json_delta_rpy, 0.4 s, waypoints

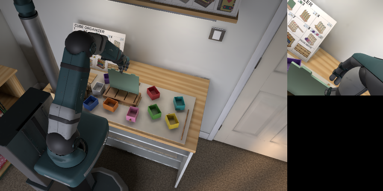R 26 604 226, -8 0 -100, 8 100 0, 18, tips 15 30 125, 21 63 125, 4 63 125. Base. Camera 439 -256 1108, -20 62 -76, 94 34 3

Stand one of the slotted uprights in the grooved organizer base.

{"arm": {"position": {"x": 17.7, "y": -34.4, "z": 40.1}, "rotation": {"roll": -14.0, "pitch": 10.0, "yaw": -25.5}, "thumb": {"thumb_x": 0.0, "thumb_y": 0.2, "thumb_z": 0.0}, "index": {"index_x": 0.8, "index_y": 0.6, "index_z": -0.2}, "middle": {"middle_x": 0.0, "middle_y": 0.4, "middle_z": 0.1}}, "base": {"forward": 0.2, "left": 0.0, "turn_left": 0.0}}
